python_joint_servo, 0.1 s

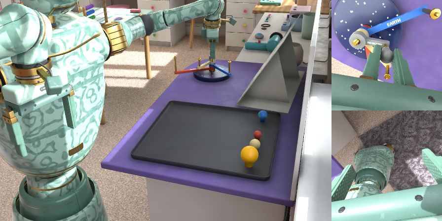R joints 142 58 -97 114 -108 129 -168, 451 -238 295, 0 0 -100, 0 -100 0, 110. L joints 123 116 -89 88 124 -132 49, 248 740 123, -3 7 -100, 51 -86 -8, 20. Torso joints 205. Base. Camera 1030 -596 671, -55 69 -47, 80 60 -5
right.servo_j([2.473, 1.021, -1.697, 1.990, -1.884, 2.243, -2.936])
right.gripper.move(0.110)
left.servo_j([2.145, 2.016, -1.559, 1.539, 2.170, -2.309, 0.854])
left.gripper.move(0.020)
torso.move(0.205)
base.move(0.000, 0.000, 0.000)

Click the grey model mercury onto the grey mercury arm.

right.servo_j([2.472, 1.023, -1.697, 1.990, -1.883, 2.243, -2.936])
left.servo_j([2.139, 2.001, -1.523, 1.453, 2.263, -2.344, 0.819])
left.gripper.move(0.011)
